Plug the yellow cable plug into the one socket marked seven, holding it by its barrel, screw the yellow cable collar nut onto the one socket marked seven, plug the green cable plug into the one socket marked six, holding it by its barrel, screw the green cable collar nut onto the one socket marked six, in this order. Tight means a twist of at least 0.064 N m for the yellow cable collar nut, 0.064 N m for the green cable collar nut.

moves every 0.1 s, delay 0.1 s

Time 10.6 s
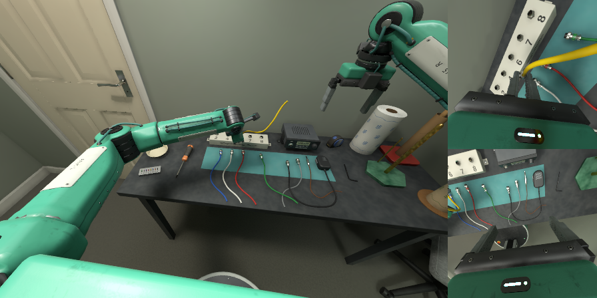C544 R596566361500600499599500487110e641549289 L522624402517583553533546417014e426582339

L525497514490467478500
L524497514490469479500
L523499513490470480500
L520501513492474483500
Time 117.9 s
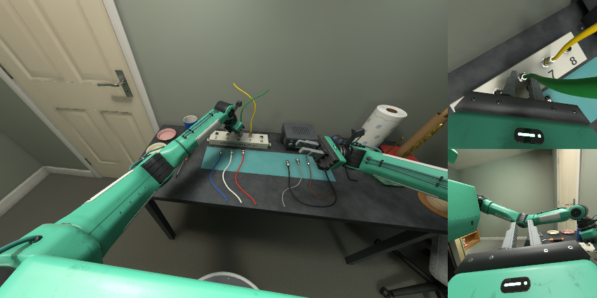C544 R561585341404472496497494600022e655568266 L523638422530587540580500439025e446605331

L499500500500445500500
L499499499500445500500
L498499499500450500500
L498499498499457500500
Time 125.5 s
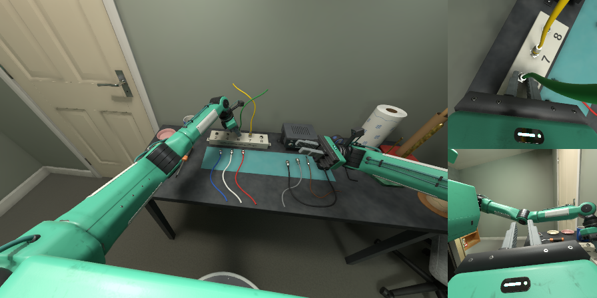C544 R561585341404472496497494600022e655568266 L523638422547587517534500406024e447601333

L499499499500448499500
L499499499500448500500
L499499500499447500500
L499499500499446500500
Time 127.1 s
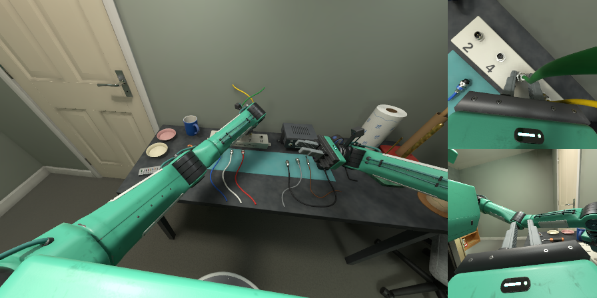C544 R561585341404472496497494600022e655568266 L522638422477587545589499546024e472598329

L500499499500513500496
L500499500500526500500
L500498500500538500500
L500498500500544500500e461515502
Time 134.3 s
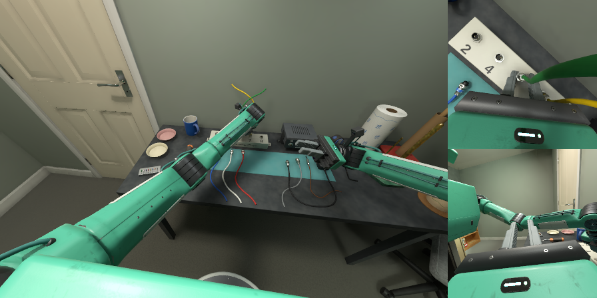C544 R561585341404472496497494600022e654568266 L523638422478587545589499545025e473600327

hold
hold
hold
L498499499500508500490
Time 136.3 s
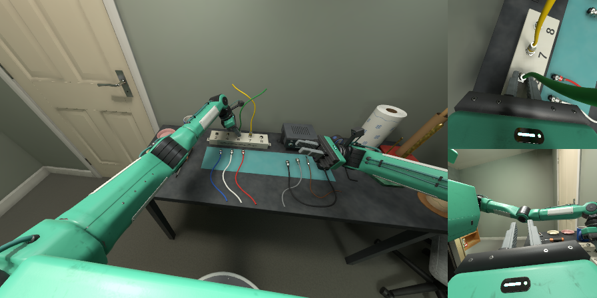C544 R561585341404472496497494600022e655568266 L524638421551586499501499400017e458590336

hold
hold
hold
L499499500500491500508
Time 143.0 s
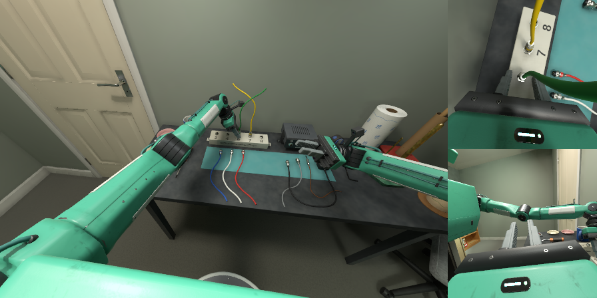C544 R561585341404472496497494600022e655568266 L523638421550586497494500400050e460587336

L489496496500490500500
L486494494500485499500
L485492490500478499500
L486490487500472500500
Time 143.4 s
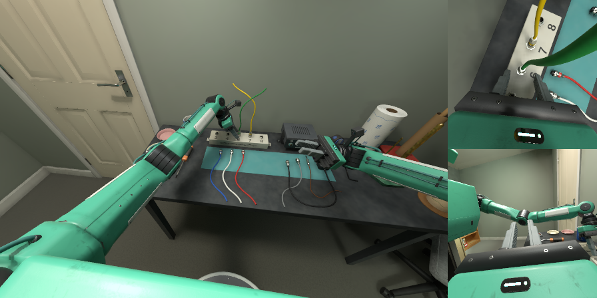C544 R561585341404472496497494600022e655568266 L518636419550586509517500401050e447601333

L489488482499467500500
L492486478499463499500
L493482475499460499500
L493479474499460500500
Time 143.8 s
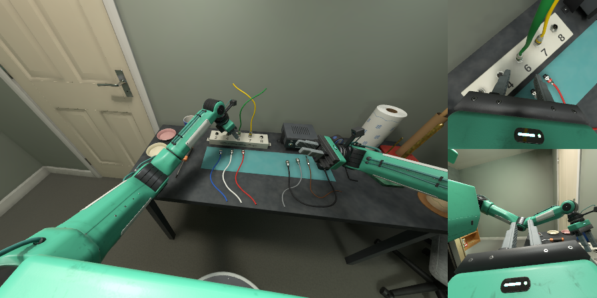C544 R561585341404472496497494600022e655568266 L515630411538587532564500424050e438614326

L494477475500463500500
L494478478500468500500e506505497
L495483484499477500500
L496488490499486500500
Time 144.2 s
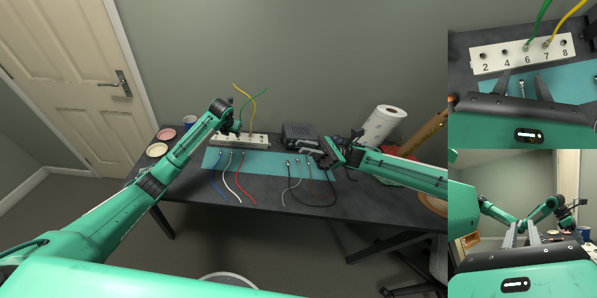C544 R561585341404472496497494600022e655568267 L512622402520586546592500460050e439618324

L497493494499493500500
hold
L499499499500500500500
hold
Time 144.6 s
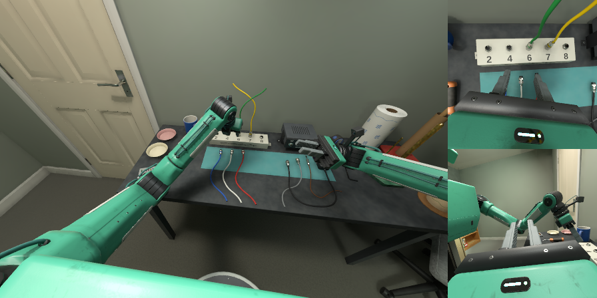C544 R561585341404472496497494600022e655568266 L512620401517587547594499466050e439618324

hold
hold
hold
hold
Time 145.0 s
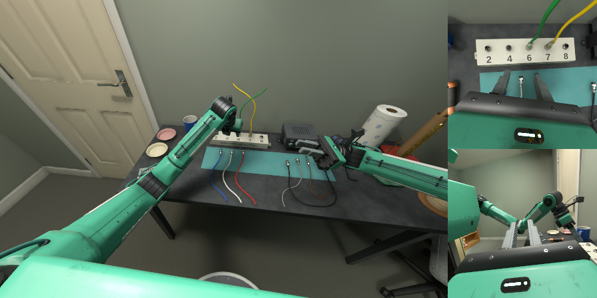C544 R561585341404472496497494600022e655568266 L512620401517587547594500466050e439618324

hold
hold
hold
hold
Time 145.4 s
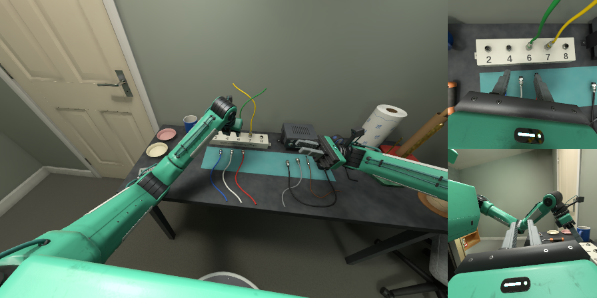C544 R561585341404472496497494600022e655568266 L512620401517587547594500466050e440618324

done
